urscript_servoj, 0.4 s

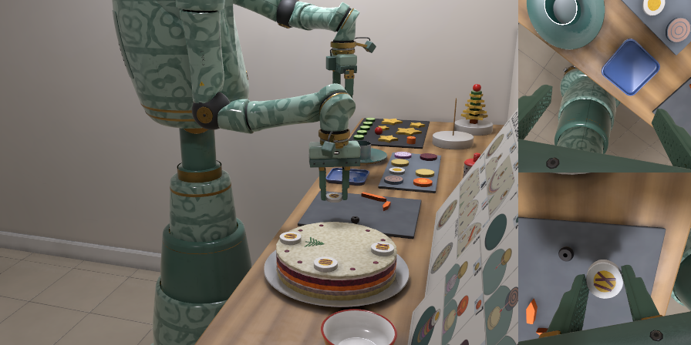R joints -2 -4 25 105 40 -124 117, 297 -354 918, 1 -1 -100, -98 17 -1, 37. L joints 66 9 -83 86 101 -110 111, 412 -11 1072, 0 0 -100, 0 -100 0, 110. Torso joints 536. Base. Camera -25 -1534 1391, 12 94 -32, 99 -14 -3
servoj([-0.0429, -0.0770, 0.4323, 1.8352, 0.7040, -2.1576, 2.0503]) # right
rq_move(169) # right
servoj([1.1596, 0.1547, -1.4568, 1.4948, 1.7663, -1.9230, 1.9355]) # left
rq_move(0) # left
set_torso([0.536])
set_base([0.000, 0.000, 0.0000])

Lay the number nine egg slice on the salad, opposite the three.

servoj([0.0280, 0.0199, 0.6108, 1.8601, 0.9149, -2.3879, 1.8985]) # right
rq_move(175) # right
servoj([1.1577, 0.1543, -1.4569, 1.4932, 1.7636, -1.9213, 1.9337]) # left
set_torso([0.537])
set_base([0.000, 0.000, 0.0001])
